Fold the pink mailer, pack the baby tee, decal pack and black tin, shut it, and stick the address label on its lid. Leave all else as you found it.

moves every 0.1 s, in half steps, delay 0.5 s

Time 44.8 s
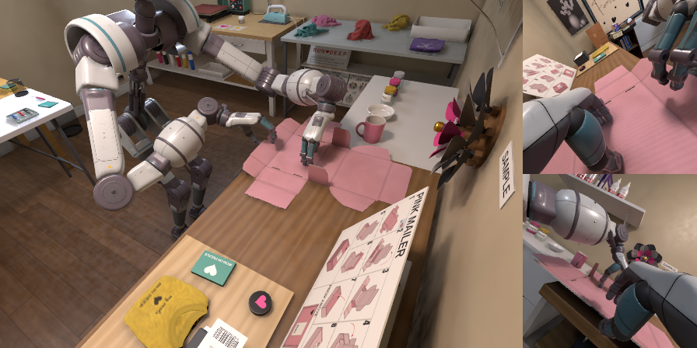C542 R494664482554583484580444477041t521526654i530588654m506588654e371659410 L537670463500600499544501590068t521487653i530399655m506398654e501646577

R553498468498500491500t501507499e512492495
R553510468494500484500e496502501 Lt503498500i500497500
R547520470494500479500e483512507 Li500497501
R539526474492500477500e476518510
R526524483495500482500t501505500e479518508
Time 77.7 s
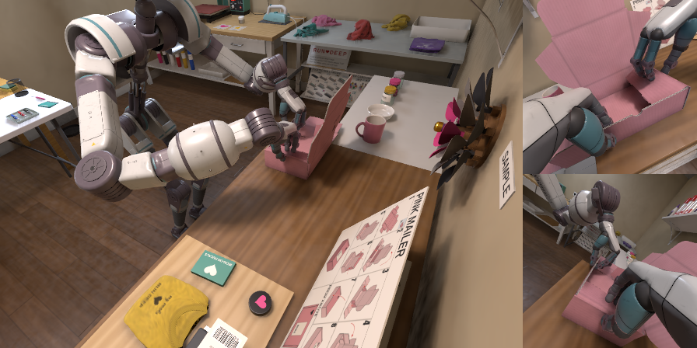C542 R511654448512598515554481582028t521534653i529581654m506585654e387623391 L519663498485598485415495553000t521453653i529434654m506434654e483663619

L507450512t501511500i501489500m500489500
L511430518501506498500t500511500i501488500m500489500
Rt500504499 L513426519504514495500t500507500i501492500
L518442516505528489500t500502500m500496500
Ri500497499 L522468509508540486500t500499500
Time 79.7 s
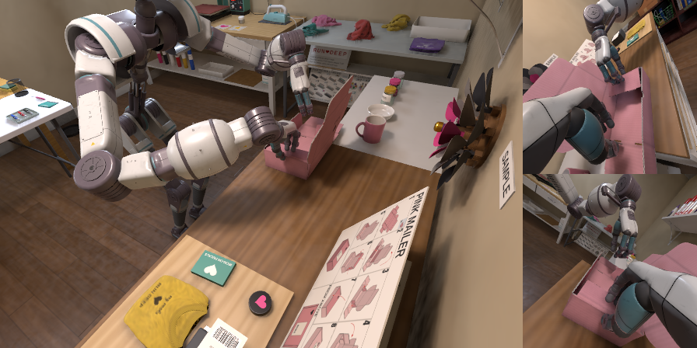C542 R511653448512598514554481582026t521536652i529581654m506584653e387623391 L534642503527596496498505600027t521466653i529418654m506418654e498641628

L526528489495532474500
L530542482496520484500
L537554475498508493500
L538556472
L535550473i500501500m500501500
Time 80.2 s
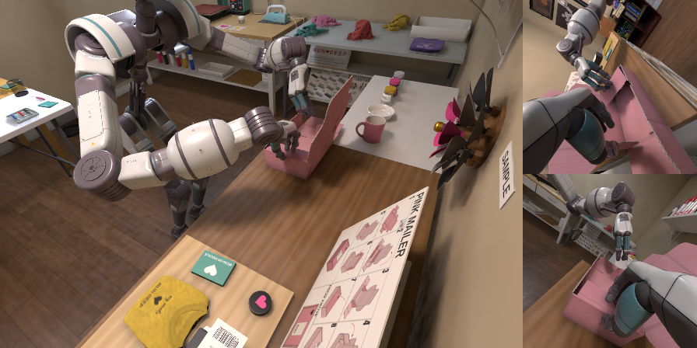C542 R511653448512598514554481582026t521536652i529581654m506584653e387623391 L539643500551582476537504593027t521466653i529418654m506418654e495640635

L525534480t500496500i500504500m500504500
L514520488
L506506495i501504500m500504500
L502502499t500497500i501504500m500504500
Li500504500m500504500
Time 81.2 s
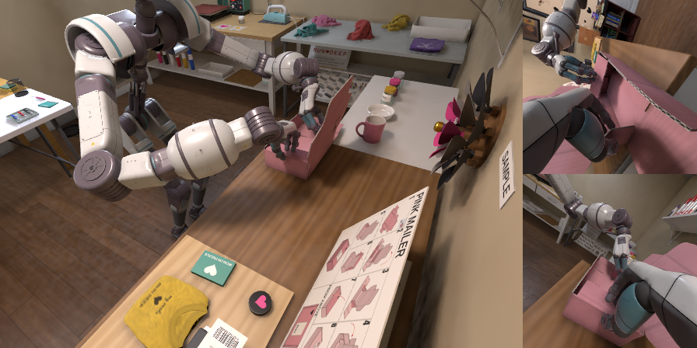C542 R511653448512598514554481582026t521536652i529581654m506584653e387623391 L551659492557574466551500586018t521462653i530423654m506423654e494645630

L496504499t500497500i500505500m500505500
L492508500t500497500i500504500m500504500
L490514499t500496500
L488516498t500494498i500504498m500502499
L492512500t502486495i499510495m500504497
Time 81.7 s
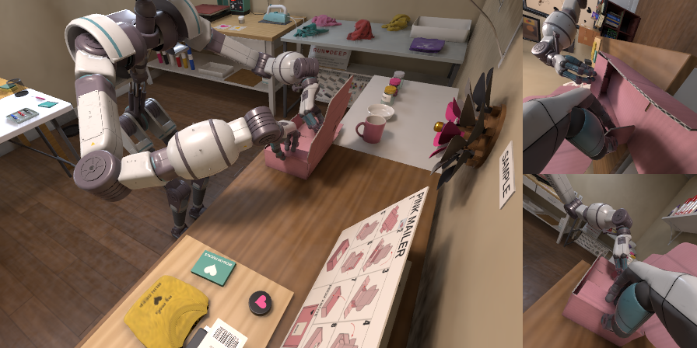C542 R511653448512598514554481582026t521536652i529581654m506584653e387623391 L551659492557574466551500586008t522458653i530430655m506430654e494645630

Lt503478491i499515493m501507496
L500502500t504479492m501506497
Rt501504499
hold
L498502499
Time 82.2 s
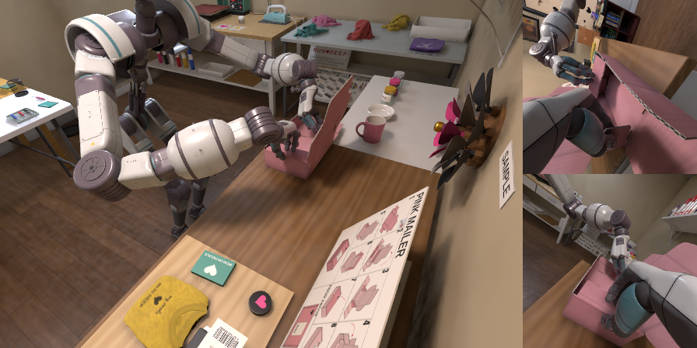C542 R511653448512598514554481582026t521536652i529581654m506584653e387623391 L549661492557574466551500586000t521455653i530435655m506435655e493646631

L498502501
R500502500 L498504501
R500504500502500501500 L495504503
R501512498504500499500
R499520498507500498500 L498504501
R499524498507500498500t500503500e491510502
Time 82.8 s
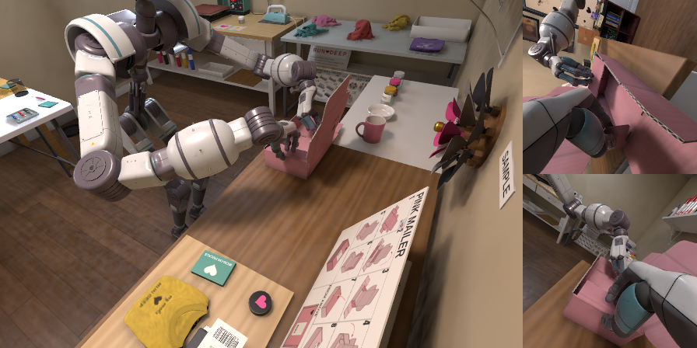C542 R511653448512598514554481582025t522536652i529581654m506584653e387623391 L549661492557574466551501586000t521453652i530435654m507436653e492646631

R501520498506498500500t500502500
R502514499
hold
hold
R499516502
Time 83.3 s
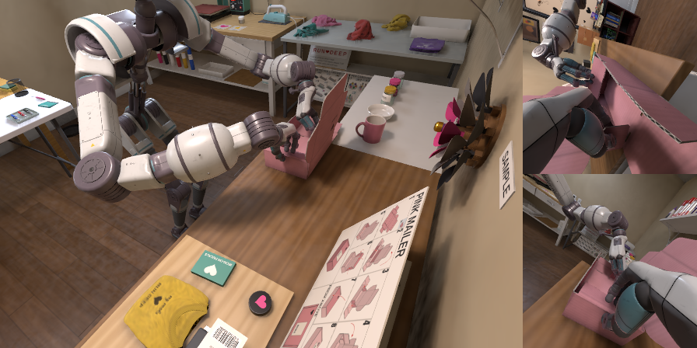C542 R511655448513597518554478581024t522537652i529580654m506584653e386624391 L548662492557574466551501586000t521453652i530435654m507436653e492647632

R501526504498500501500
R500536506492498506500
R502540507484498510500 L500502500
R504536507477498514500t500503499
R506528508472500517500t501505499i500497500
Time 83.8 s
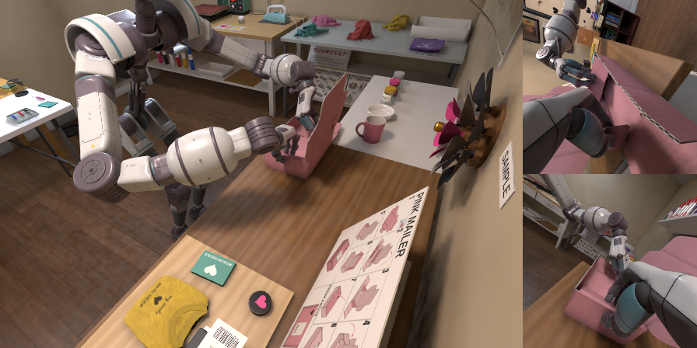C542 R511656448513597520553476581024t522537652i529579653m506584653e385625391 L548662492557574466551501586000t521453652i530435654m507436653e492647632

R505516506477500514500t501506499i500496500m500499500
R501510502t501507499 Lt505480493i499515494
R499508498502498499500t501508498i500496499
R495504494512498493500t501509498i500496499m500498500
R496502493516500490500t501510498i500495499
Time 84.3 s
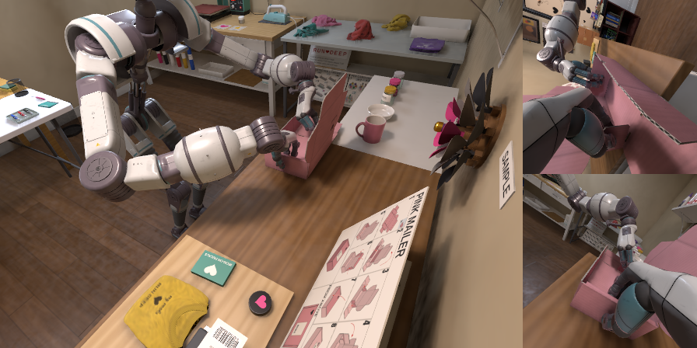C542 R511664448505599509553490584025t521536652i529580654m506584653e388625392 L548662492557574466551500586000t521453652i530435654m507436653e492647632

R496502493516500488500i500495499m500498500
R496500493518498489500t501509498i500493498m500498500e471514498
R496500493517498491500t501509498i500491498m500497500
R498500493513500491500t501510497i500490497m500497499
R497502495510500495500t501510497i500489497m500497499
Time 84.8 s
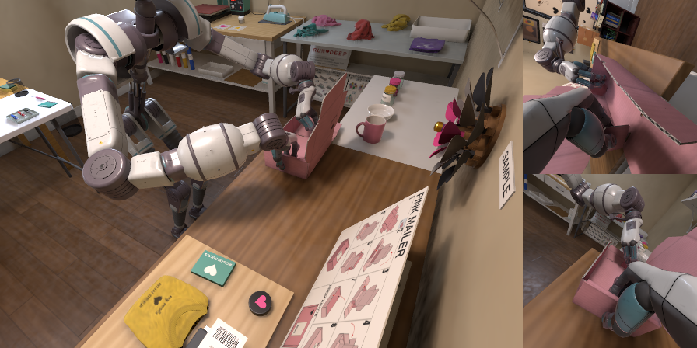C542 R510666448503600506553493585020t522540652i529578654m506583653e391623393 L548662492557574466551501586000t521454652i530436654m507436653e492647632

Rt501511497i500487496m500497499
R499500498502500499500t501512497
Rt501513496i500487496m500497499 Lt505479492m500504498
Rt501514496i499487496m500497499
Rt501514495i499486495m501496499
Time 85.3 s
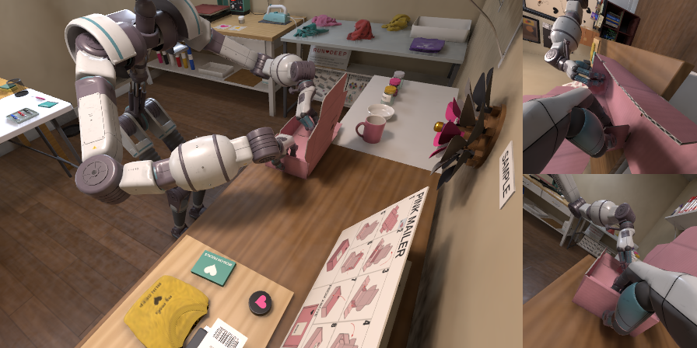C542 R510666447511598518551479583015t522543652i530578654m506580653e384627392 L548662492557574466551501586000t521454652i530436654m507436653e492646632

Rt501515495i499486495
Rt501516494i500485495m500496499
Rt502517494
Rt502518494i500486495
Rt502519493i500486495m500498499
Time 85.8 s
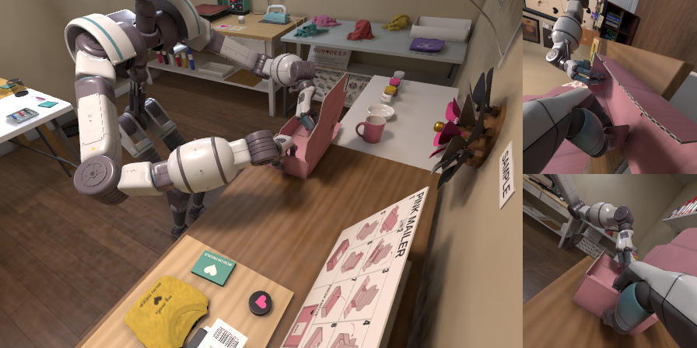C542 R509666446513597521551476582010t522545651i530575654m506577653e383628392 L548662492557574466551501586000t521454652i530436654m506436653e492646632

R502500501502500499500t502519493m500497499
R502502501505500497500i500485495m500496499
R500504500506498495500
R500504500507498496500t501520493
R500504500507500496500
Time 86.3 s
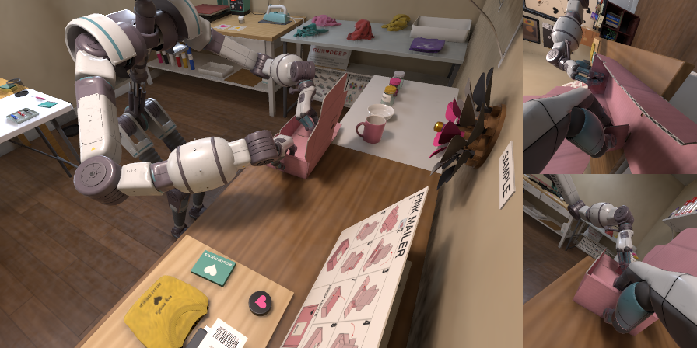C542 R509666446513597521551476582005t522547651i530571653m506574652e383628392 L548662492557574466551501586000t521453652i530435654m506436653e492646632

R500504500i499484494m501496499
hold
hold
hold
hold
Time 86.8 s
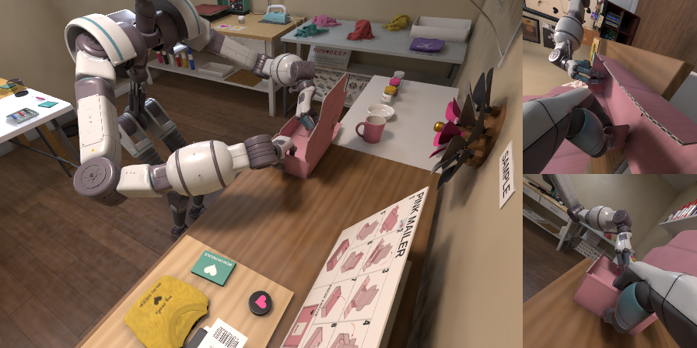C542 R509666446515596525550471582004t522548651i531571654m506574652e382630393 L548662492557574466551501586000t521453652i530435654m506436653e492646632

R501506502495498503500
R503508505488498507500m500495497
R504508507479500513500
R505512510471500519500
R505514510469500520500
R505516510466500521500
R505520510466500521500e555464506
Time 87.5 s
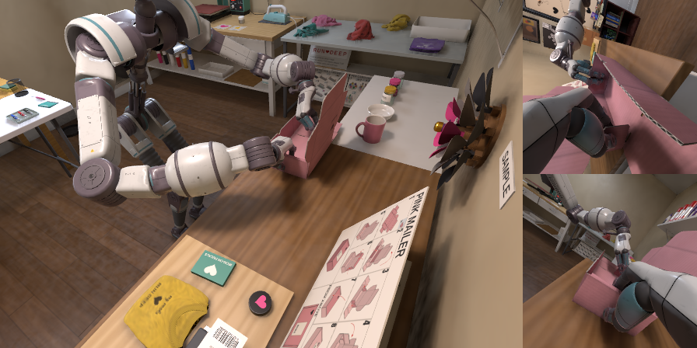C542 R509666446515596525550471581004t522548651i531572654m506574653e381630393 L548662492557574466551500586000t521453652i530435654m506436653e492646632

R506522508469500520500t501515495i499488496m500497500e554466508 Lt506479492m500503499
R505520506476500516500t500506498i500496499m500499500
R502516501484500510500t500501499i500501500m500502500
R501508498497498503500t500501499i500502500
R499498498505500497500i500502500m500502500
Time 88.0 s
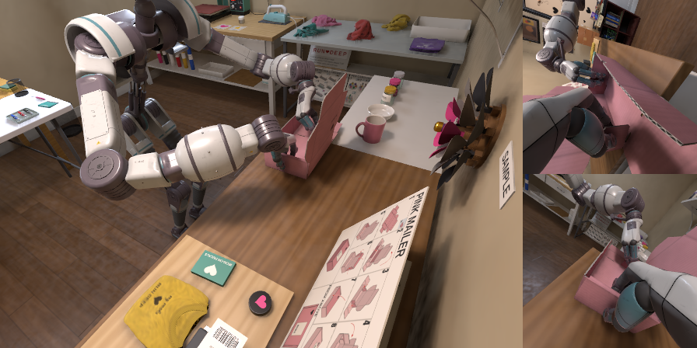C542 R509666447502600502553497585003t522547652i531571654m506572651e391622392 L548662493557574466551500586000t521453652i530435654m506436653e492646632

R499494498t500501499i500502500m500502500
R499492498502500499500t501499500i500503500m500504501
R500484500502498499500t500492500i500508500m500509501
R501472498503500497500t500488501i500510500m500509502
R499450498506500495500t500491501i499507500m500507502
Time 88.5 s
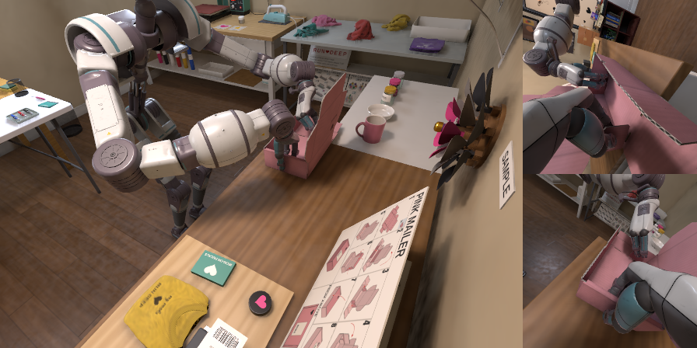C542 R510667447491599485552517584007t522544652i531571654m506573651e400617394 L548662493557574466551501586000t522453652i530435654m506436654e492646632

R495430494510500495500t500495501i499503501
R493428488512498493500m500500501
R491440481512498493500
R490464478510498495500
R490484478507498496500e478494489
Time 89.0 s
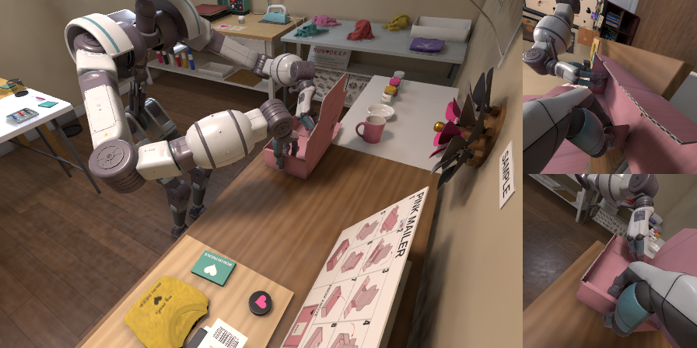C542 R510664447494599489552513585022t522538652i531580654m506582652e398617393 L548662493557574466551501586000t522453652i530435654m506436654e492646632

R494498486
hold
hold
R500506500 L500504500
R498512499 L500506500
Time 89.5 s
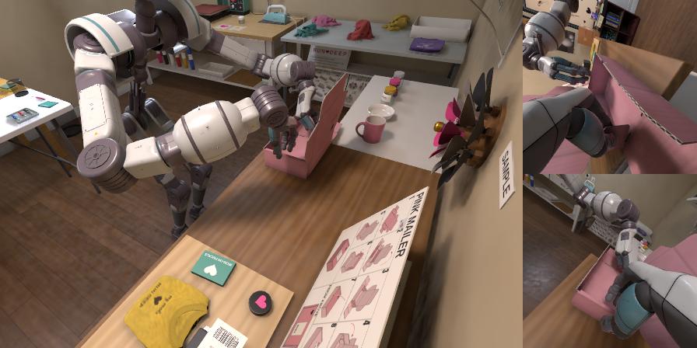C542 R508648444500600498551502586030t522533653i530583655m506584654e393613390 L548662492557574466551501586000t522453652i530435654m506436654e492646632

R497520497 L498508501
R497524495 L498510501
R497526495
R498530493 L500508500
R497538491499500502500
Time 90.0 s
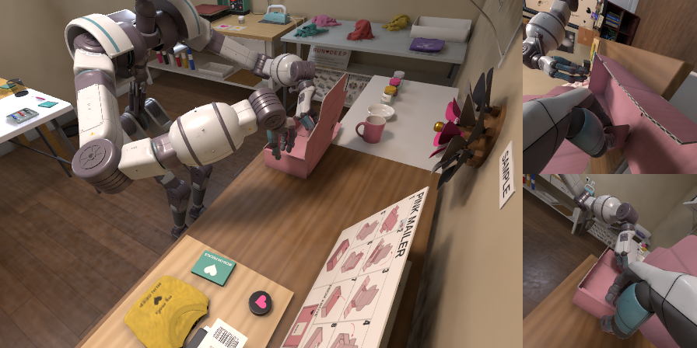C542 R507648442500600500551500586030t522533653i530583655m506583654e392613389 L548662493557574466551501586000t522453652i530435654m506436654e492646632

R495544488 L502508499
R497544489m499500501
R497544491
Rm499499502
Ri501500500
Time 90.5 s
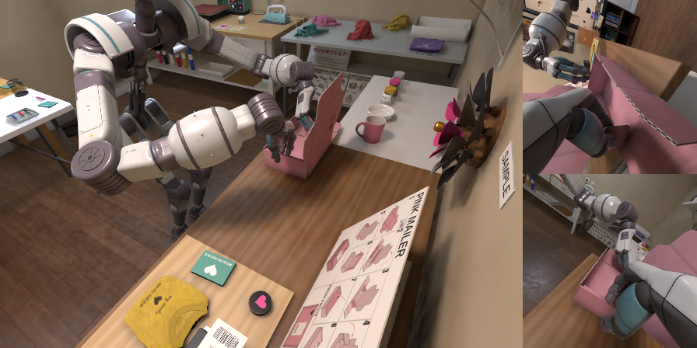C542 R507651442501600501551499586029t522533653i530583654m506583654e390615389 L547662493558574465551501586000t522453652i530435654m506436654e491647632

hold
Rm500499503
R497540489
R497524489i501501501m500500504 L503502497
R497504491t500501500m500501503 L503500497t505484495i500512495m500502499
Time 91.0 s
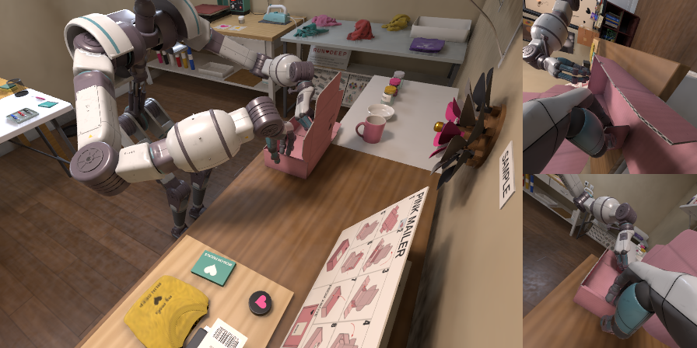C542 R506651442503600503551496586030t522533653i529583654m506584653e389616389 L547662493558574465551501586000t522453652i530435654m506436654e491647632

R497484497496508507500m500501501e502478494 L503498497t501495499i500504499m500501500
R496468505500518506500t500504499i499497499m500499499 L503496497t500501500i499500500m500499500
R494466519505530504500t500507499i499494499m500497498 L502494499501500502500i499499500
R493482529510542503500t500508499m500497499 L501492502504500507500t500500499
R490498533511548503500t500497501i500501500m500499500 L503484503509498517500t500500499i500499500m500499500
R492500533513550504500t500495501m500499500 L504478501515496527500t500502500i500497500m500497500
R492502533514550502500 L504474499519494533500t500507500i500491500m500491500
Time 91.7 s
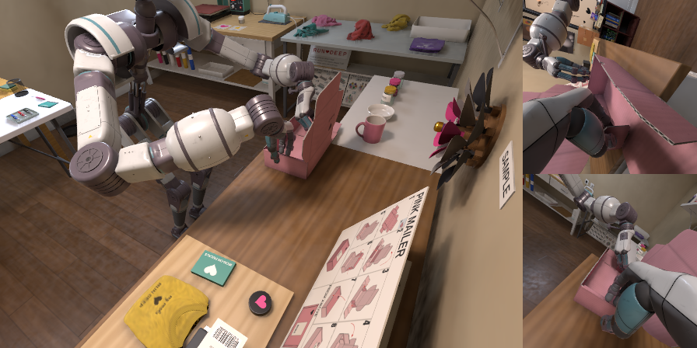C542 R506650441502600502551498586031t522533653i530584655m506585656e389615388 L547662493557574465551501586000t522453652i530435654m506436654e492647632

R491504531512552502500e467502492 L504474499521494535500t500512501i500487500m500486500
R490502533512552502500t500499500e473502494 L504472501519494535500t500513501i500486500m500486500
R490500534514550502500e480508498 L504474501518494537500t500512501i500487500m500487501
R490502534514550502500e485514502 L506476502520494537500t500511500i500488500m500489500
R490504533512550502500 L506476502521494535500t500511500i500489500m500489500
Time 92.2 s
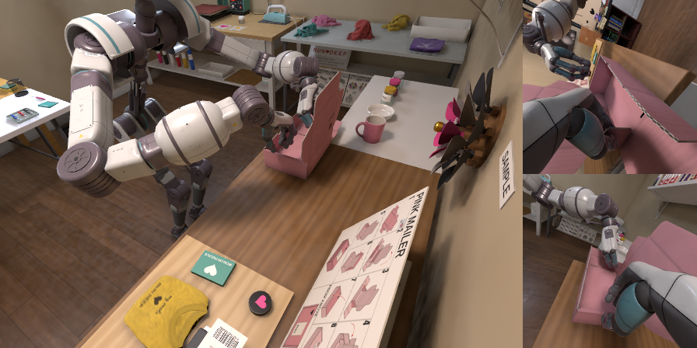C542 R504645447499600508576495564023t522538653i529580654m506582654e383614386 L548660493551580469550501586002t522456652i529433655m506433654e495643628

R492502533512550502500 L506476502519494535500t500512500i500489500m500489500
R492502535511550503500 L503476503519492533500t500512500i500489500m500489500
R490502534511552503500 L499478510515484527500t500512500i500489500m500489500
R490502534511552503500 L490480518509476519500t500512500i500489500m500489500
R490502534511550503500 L480482532502464507500t500508500i500492500m500492500
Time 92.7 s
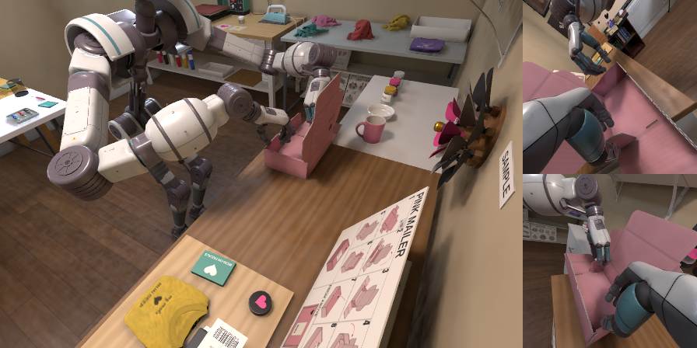C542 R502646457503598520598493519027t522534653i530582654m506582654e377615385 L547653494521597487545502589039t521473653i529414655m506414655e504636616

R492502533511544503500e534526521 L471480539497454497500t500503500
R493502525508532502500 L468482545495448494500t500499500
R495502515504520501500 L466482544493448494500
R498502506 L468486543495448496500
R500502500499502502500 L468488545495448496500
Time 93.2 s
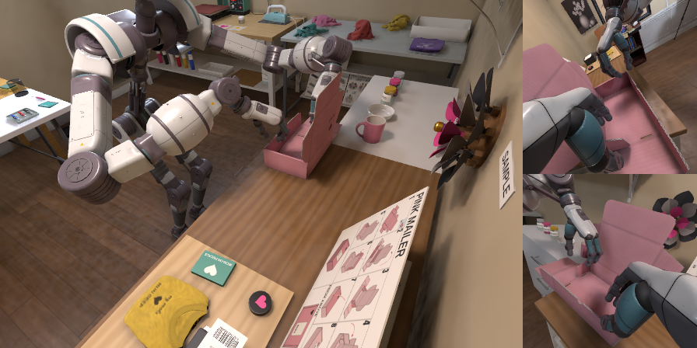C542 R500646465512595528596496473027t522534653i530582654m506582654e379622389 L546647497496600501534501594074t521491653i529396655m506396654e508631609

L469494547495448496500
L470498552497448497500
L469500553496448499500
L470500550496450499500
L475502541496460499500
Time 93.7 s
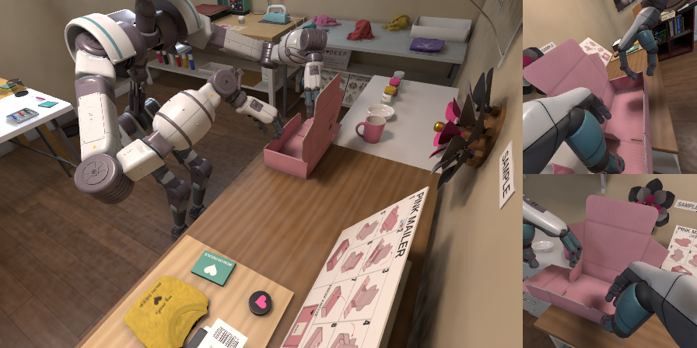C542 R499646471518594530586499450027t522534653i530582654m506582654e384627392 L538642507500600497491503600080t521493653i529392655m506392654e501632631

L483502530498470499500
L491500516500484500500
hold
hold
hold
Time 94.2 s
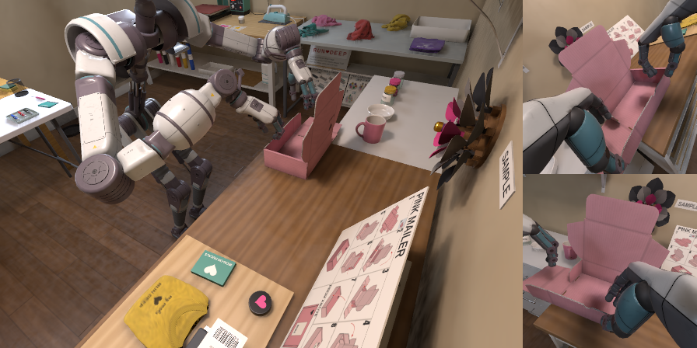C542 R499646471517594530586500450027t522534653i530582654m506582654e384627392 L531641520504600494447507585080t521493653i529392655m506392654e493632648

hold
hold
L499500502
R498500501 L498498501
hold
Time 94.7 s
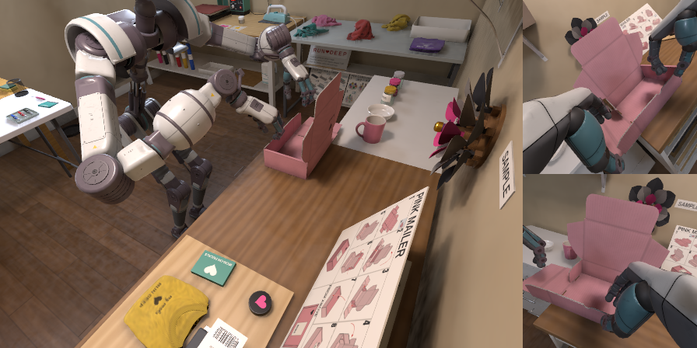C542 R499646471517594530586500450027t522534653i530582654m506582654e384627392 L528641524505600494436508577080t521493653i529392655m506392654e490632652

hold
hold
R502516501
R503532503500502500500
R507554506
R508564507e494528513
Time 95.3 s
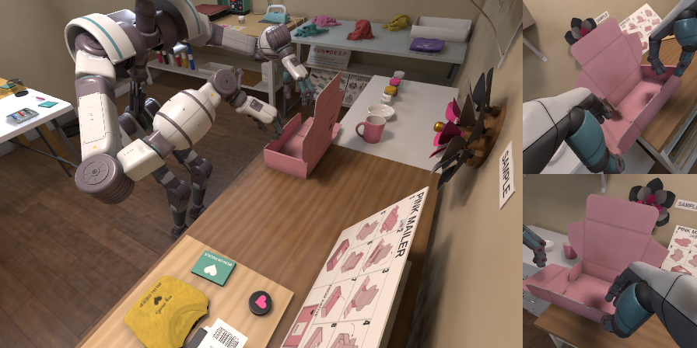C542 R498646471517594530586500450027t522534653i530582654m506582654e384627392 L528641524505600494436507577080t521493653i529392655m506392654e490631652

R510568507e494528513
R510562509t500501500i500499500m500499500e495526511
R507544506t500504500i500496500m500496500
R503526505
R501510502t500504500i500496500m500496500
R500504500t500504500i500496500m500496500
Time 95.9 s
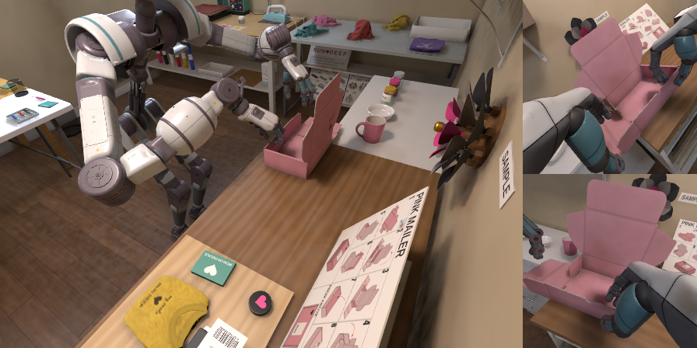C542 R500655472517594529586500449027t522534653i530582654m506582654e383632394 L528641524505600494436507577080t521493653i529392655m506392654e490632652

Ri500496500m500496500
Rt500503500i500496500m500496500
Rt500504500i500496500m500496500
Ri500496500m500496500
Rt499504500i500496500m500496500
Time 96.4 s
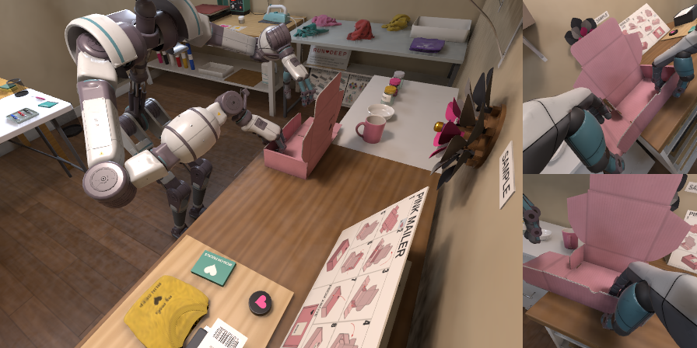C542 R501665474517594530586500449019t522538653i530578654m506578654e382636396 L528641524505600494436507577080t521493653i529392655m506392654e490632652

Rt499504500i500495500m500501500
R500498500t500504500i500495500
R500496500t500504500i500495500
R504490495t500504500i500501500
R507486485500498500500t501505498i500496498m500498499
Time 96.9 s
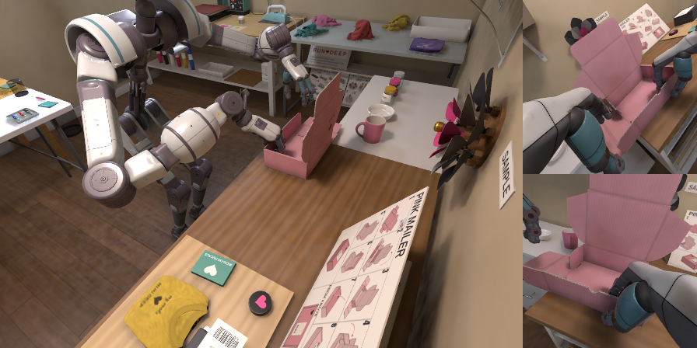C542 R501665473518594530586500449009t522543653i530573654m506572654e382636396 L528641524505600494436507577080t521493653i529392655m506392654e490632652

R516488469500496500500t502514495i500490496m500495498
R521494456500494500500t503522491i499482493m500492497
R521498456500494500500t503523490i499482492m500493497
R517498465500494500500t503523490i499482492
R510500482m501493497
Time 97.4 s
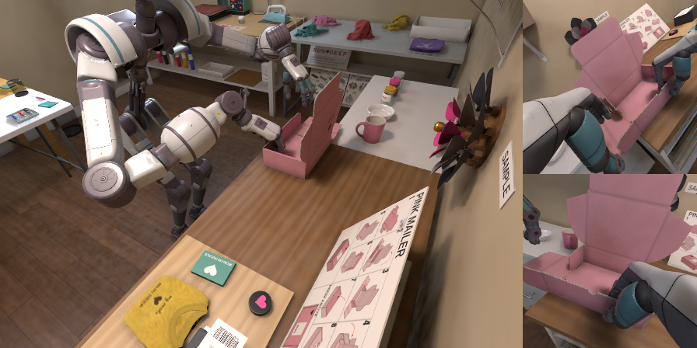C542 R501665473518594530586500449003t521547654i530568655m506573654e382636396 L528641524505600494436507577080t521493653i529392655m506392654e490632652

Ri500483493
hold
hold
B500499500
B500496499
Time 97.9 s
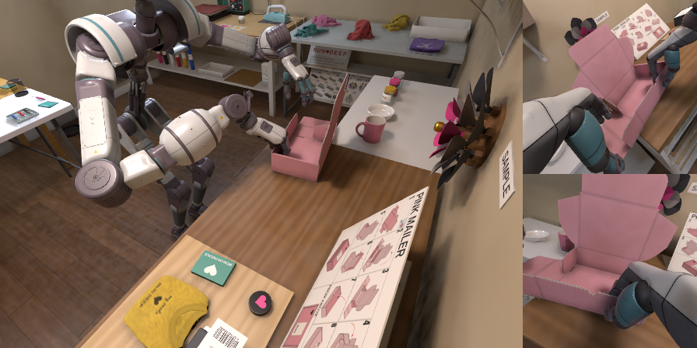C542 R506663464516594530588500453000t521550652i529566654m505570653e381632393 L528641524505600494436507577080t521493653i529392655m506392654e490632652

B500491499
B500485498
B499480497
B499476496
B499472496
B499469495
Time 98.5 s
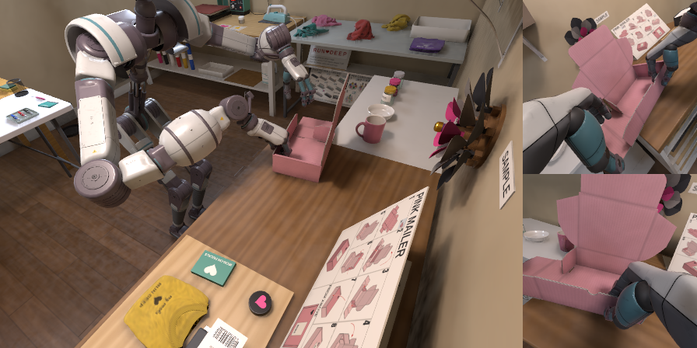C542 R506663463516594530588500453000t521550652i529566654m506570653e380632393 L528641524505600494436507577080t521493653i529392655m506392654e490632651

B499466495
B499464494
B499462494
B499461494
B499460494
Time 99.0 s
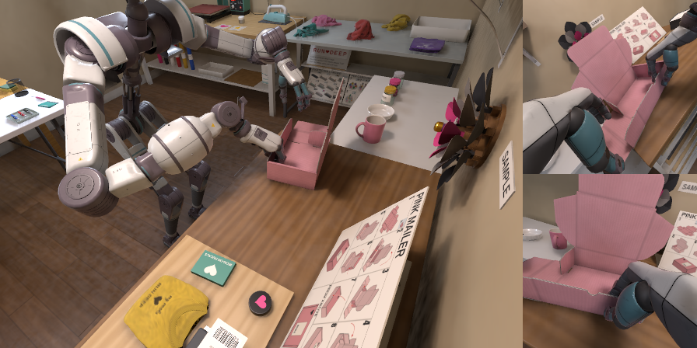C542 R500663452516594530588500452000t521550652i529566654m506570653e373632383 L522641513505600494437507577080t521493653i529392655m506392654e486632641

B499461494
B499462494
B499464495
B499466495
B499469496
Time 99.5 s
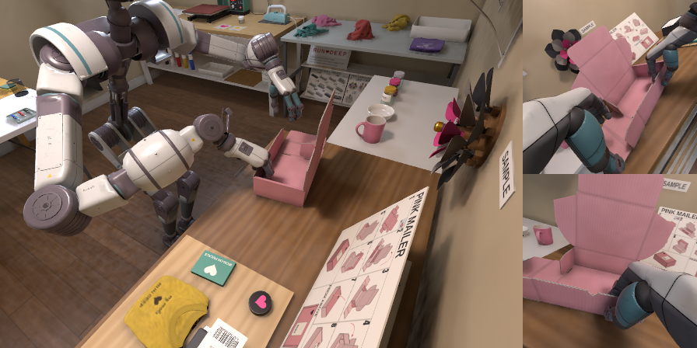C542 R488663433517594530587500451000t521550652i529566654m506570653e360632367 L512641493504600494439507579080t521493653i529392655m506392654e478632622

B499473496
B500477496
B500481497
B500485498
L501502502 B500491499
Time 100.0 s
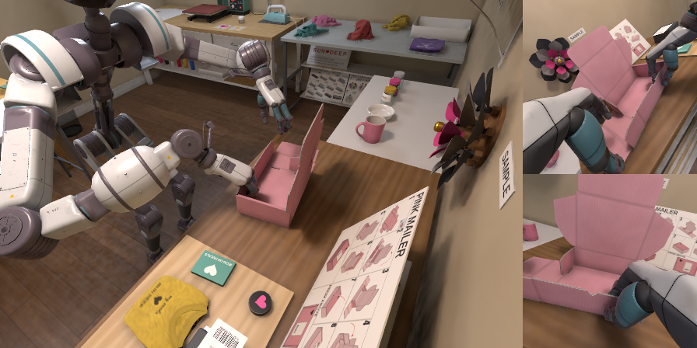C542 R477663416518594529586500449000t521550652i529566654m506570653e347632350 L502641475504600494440507580080t521493653i529392655m506392654e470632603

B500496499
hold
hold
hold
hold
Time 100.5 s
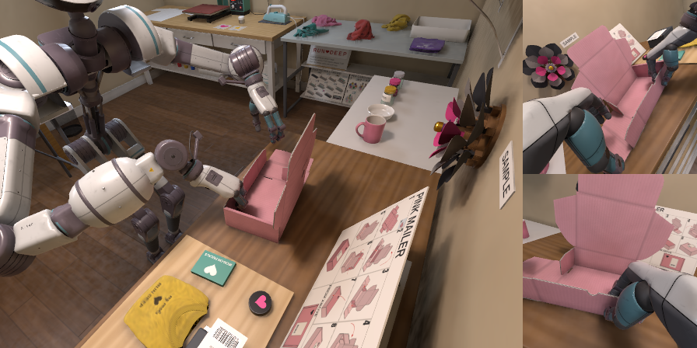C542 R469663403518594529585500448000t521550652i529566654m506570653e339632341 L495641462504600494441507581080t521493653i529392655m506392654e465632592

hold
R500506500 L475506505500494500500
R500512500 L450516514500488500500
R500516500 L423530521500482500500
R500514500 L414542522500480500500
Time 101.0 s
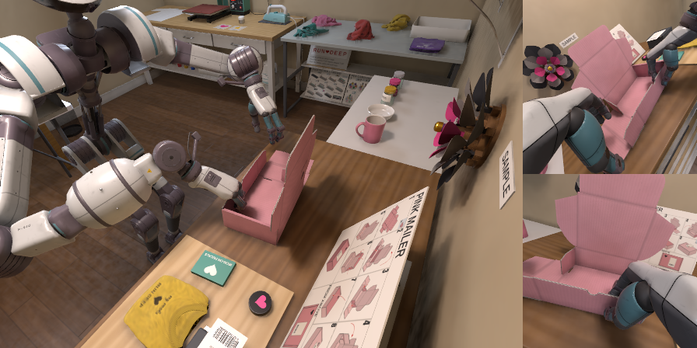C542 R469663402518594529585500448000t521550652i529566654m506570653e338632340 L494641461504600494441507581080t521493653i529392655m506392654e465632591

R500512500 L433560515500484500500
L465576506
L495582496
L511576491
L528550483498500499500
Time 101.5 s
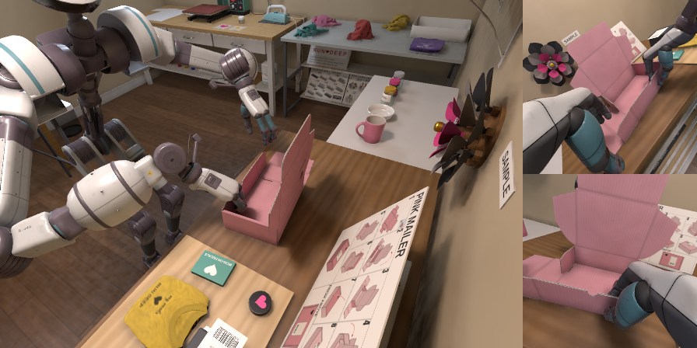C542 R469665402518594529585500448000t521550652i529566654m506570653e338633340 L485644463505600494436507576080t521493653i529392655m506392654e462634594

L542528479
Rt505523491m500492496 L550510473495500503500m500499500e510506480
L550504465492498506500e514506475
L544498459491496510500m499499500
L533496453490496514500
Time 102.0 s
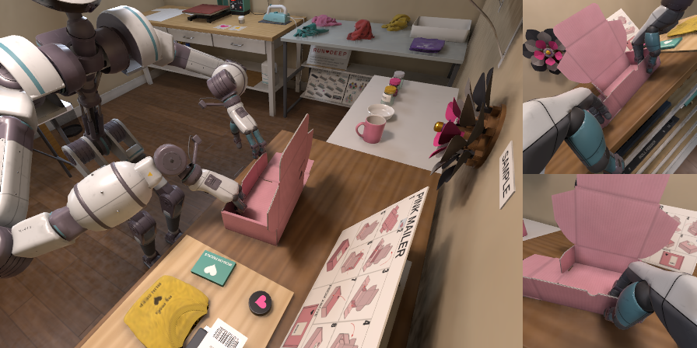C542 R469666402518594529585500448000t521550652i529566654m506570653e338633340 L477662465505600495430507571080t521493653i529392655m506392654e454641597

L518494447489494516500
L504494445489490516500
L492492443489488516500i501498500
L483488445491488516500m501500500
L473490450493488515500
